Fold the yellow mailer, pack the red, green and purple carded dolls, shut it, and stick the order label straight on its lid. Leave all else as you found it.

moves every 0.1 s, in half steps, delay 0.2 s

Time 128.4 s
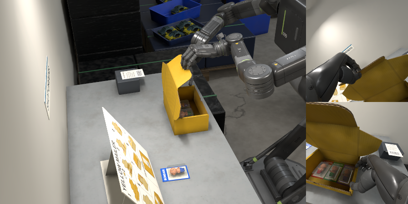C535 R524745636508584447400504491051t515514624i521581625m504580625r488581622l473583609e588699729 L525703605434575488574567512000t515462624i521447625m504447624r487448621l473449609e583680534

L512552497t500498499i500501500m500501500r500499500l500499500
L508552497t500499499i500499500m500499500r500497500l500497500
L502554496t500504499i500489500m500492500r500491500l500489500
L494552495t500504498i500487499m500491500r500490500l499487500
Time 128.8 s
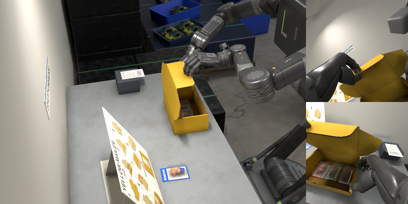C535 R524745636508584447400504491052t515514624i521581625m504580625r488581622l473583609e588699729 L527711605429570488569572512009t515468625i521445626m504443625r487446621l473447609e584685535

L487550495t500504498i499488498m500492500r500491500e506518505
L485542494t500503500m500494500l499494500e504512504
L489526495t500500501i500500501l500497500
L494514495i500503501m499500500
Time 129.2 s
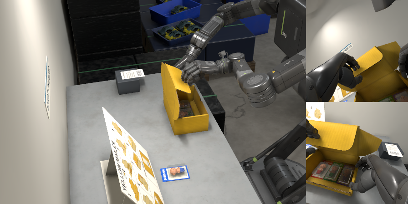C535 R524745636508584447400504491052t515514624i521581625m504580625r488581622l473583609e588699729 L526721605430570487569571512025t515472623i521432624m504432625r487435621l473434609e585691536

Li500504501m500502500
Li500505500m500503501
Li500505500m500503501
L510500497503496492500m500503500
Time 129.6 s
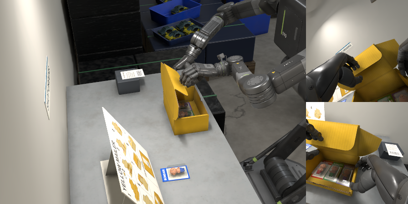C535 R524745636508584447400504491052t515513624i521581625m504580625r488581622l473583609e588699729 L525723605430570488569571512025t515472625i521432626m504431625r487434621l473432609e586691536

L529494495510492481500i500504499
L541488490515488471500i500503499
L542486482517488470500
R502496504t499502500i500499500r500498500l500498500 L535488474519488470500e509498475
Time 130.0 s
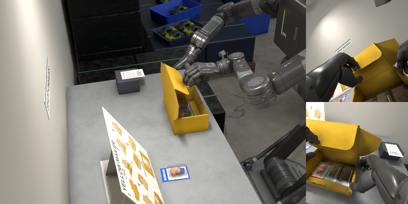C535 R524745636508584447401504491052t515513624i521581625m504580625r488581622l473583609e588699729 L529723604436576489574565518022t515472625i521436625m504434625r487434621l473432609e586692536

R501478512t500510499i500495500m500498500 L526490463523490470500i500498500e516496462
R496460522t501515498i500492499m500496500r500496500l500496500 L519490454525492473500e524496450
R493450527498500502500t502522495i500488498m500493499 L516492447525494473500e533498441
R489456531496500502500t500497500i500499500m500499500 L514492443525494475500e537496440
